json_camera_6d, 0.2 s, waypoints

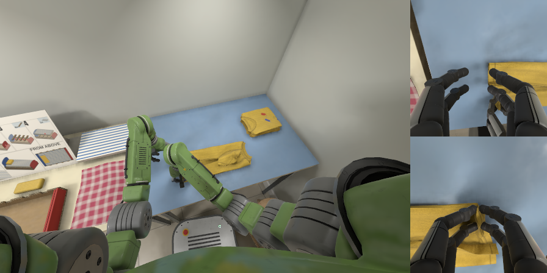R -119 206 755, -5 56 82, -97 18 -18, 1, tips 18 -9 145, 18 8 144, -18 10 145, -18 -8 144. L -218 98 764, 9 54 84, 96 -26 6, 36, tips 19 26 147, 18 -26 147, -18 -27 147, -18 26 147. Base. Head -8 56. Camera 1537, 0 -56 -83
{"right": {"position": [-0.119, 0.206, 0.755], "rotation": [0.245, 0.806, -0.538, -0.968, 0.176, -0.177], "gripper": 0.001, "thumb": [0.018, -0.009, 0.145], "index": [0.018, 0.008, 0.144], "middle": [-0.018, 0.010, 0.145], "ring": [-0.018, -0.008, 0.144]}, "left": {"position": [-0.218, 0.098, 0.764], "rotation": [-0.248, -0.804, 0.541, 0.964, -0.258, 0.058], "gripper": 0.036, "thumb": [0.019, 0.026, 0.147], "index": [0.018, -0.026, 0.147], "middle": [-0.018, -0.027, 0.147], "ring": [-0.018, 0.026, 0.147]}, "base": [0.000, 0.000, 0.000], "head": [-0.140, 0.978]}

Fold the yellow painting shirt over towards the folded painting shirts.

{"right": {"position": [-0.118, 0.206, 0.755], "rotation": [0.245, 0.807, -0.538, -0.962, 0.132, -0.240], "gripper": 0.000, "thumb": [0.018, 0.012, 0.133], "index": [0.018, -0.024, 0.123], "middle": [-0.018, -0.023, 0.124], "ring": [-0.018, 0.024, 0.124]}, "left": {"position": [-0.202, 0.098, 0.769], "rotation": [-0.247, -0.806, 0.538, 0.966, -0.248, 0.073], "gripper": 0.037, "thumb": [0.019, 0.026, 0.147], "index": [0.018, -0.026, 0.147], "middle": [-0.018, -0.026, 0.147], "ring": [-0.018, 0.026, 0.147]}, "base": [0.000, 0.000, 0.000], "head": [-0.143, 0.978]}
